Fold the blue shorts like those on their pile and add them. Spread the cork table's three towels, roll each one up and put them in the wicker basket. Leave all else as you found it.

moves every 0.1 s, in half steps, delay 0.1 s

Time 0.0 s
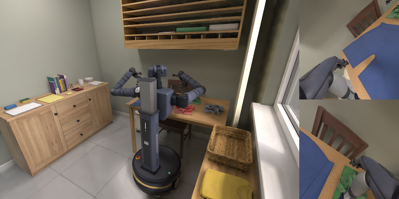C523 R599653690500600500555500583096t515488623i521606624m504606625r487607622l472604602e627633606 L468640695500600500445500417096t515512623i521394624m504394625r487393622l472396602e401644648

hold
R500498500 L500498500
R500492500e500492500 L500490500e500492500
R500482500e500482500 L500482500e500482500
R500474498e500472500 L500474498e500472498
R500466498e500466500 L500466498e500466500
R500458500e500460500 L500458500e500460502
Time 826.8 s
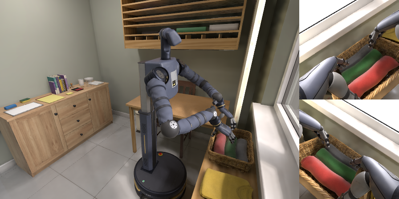C523 R617661455503597522594504467096t515489623i521604625m504606626r487606621l472603603e524611409 L635661489483598486423496563096t515511623i521396625m504394626r487396622l472397603e626612592

R478466497498498496500l500501500 L491466520498500496500
R476470497498500496500 L489468523498500496500
R472472499498500496500 L487470523498500496500
R470472500498500496500 L485472525498500496500
R468474500498500496500 L481474529498500496500
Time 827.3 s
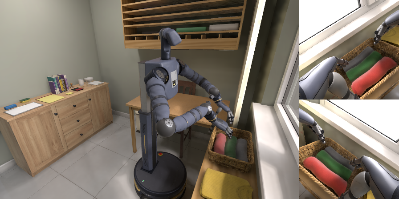C523 R610652454508598520594499467096t515488623i521604625m504606626r487607621l472604602e518607405 L633652495487598483422501563096t515512623i521394624m504394626r487393622l472396602e626609599

R464476502 L480476531498500496500
R462478502498500496500 L478480531498500496500
R460480502 L476482531498500496500
R456484504498500498500 L474484533
R458488504498500498500 L476486533498502498500
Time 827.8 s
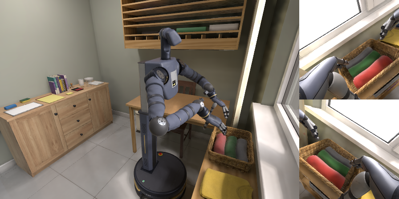C523 R600646454511598518594495467096t515488623i521604625m504606626r487607621l472604602e509603402 L627646503491598481422505563096t515512623i521394624m504394626r487393622l472396602e624607608

R474492503500500498500 L485492521
L494498508500500500500
hold
L502500498
hold
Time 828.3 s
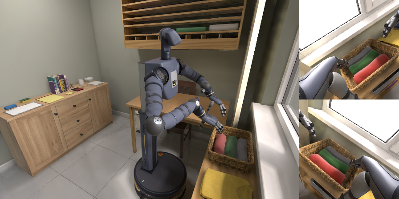C523 R595645455512598517594494467096t515488623i521604625m504606626r487607621l472604602e505601401 L624645507492598480423506563096t515512623i521394624m504394626r487393622l472396602e622605612

hold
hold
hold
hold
hold
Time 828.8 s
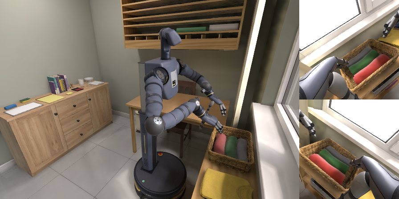C523 R595645455512598517594494467096t515488623i521604625m504606626r487607621l472604602e505601401 L624645507492598481423506563096t515512623i521394624m504394626r487393622l472396602e623605612

hold
hold
hold
hold
hold
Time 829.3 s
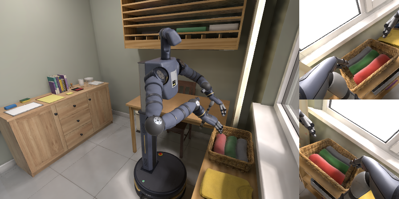C523 R595645455512598517594494467096t515488623i521604625m504606626r487607621l472604602e505601401 L624645507492598481423506563096t515512623i521394624m504394626r487393622l472396602e623605612

hold
hold
